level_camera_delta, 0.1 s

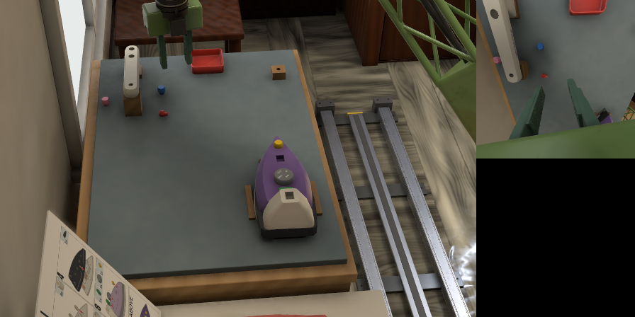R -133 921 1379, 1 100 -1, 95 0 32, 42. Base. Camera 1054, 0 65 76, 100 0 0

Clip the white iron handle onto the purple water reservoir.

R462504535501512501500 B500500500
